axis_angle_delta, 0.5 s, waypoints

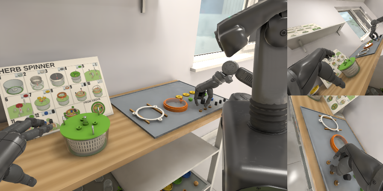R 185 -529 47, 0 0 -100, 99 10 0, 12, tips 15 27 124, 15 66 125, 6 43 74, -10 40 66, -22 39 60. L 502 157 182, 15 -75 -64, -12 63 -77, 96, tips 15 12 123, 21 -106 124, 4 -106 125, -13 -107 122, -28 -104 102. Base. Camera 182 385 467, 30 -86 -40, -94 -34 2

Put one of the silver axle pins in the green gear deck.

right position: 0.1 0.7 -1.8; gripper: 0.1; thumb: 0.0 0.7 0.0; index: 0.1 -1.0 0.0; middle: 0.0 0.1 0.0; ring: 0.0 0.0 0.0; little: 0.0 0.0 0.0
left position: 0.0 0.0 0.0; rotation: -0.80 0.60 -0.02 0.1
base: 0.0 0.0 0.0
